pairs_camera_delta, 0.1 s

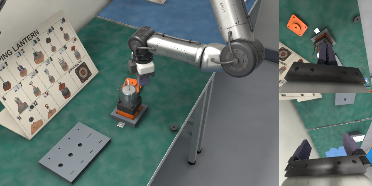R -439 -35 981, 1 71 70, 88 32 -34, 94. L 13 -44 1317, 1 71 70, 30 67 -68, 4. Base. Camera 1046, -1 -71 -70

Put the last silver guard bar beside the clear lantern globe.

L: position x=+0 y=+1 z=+0 grip=-3 | base forward=+0 left=+0 turn_left=+0.0
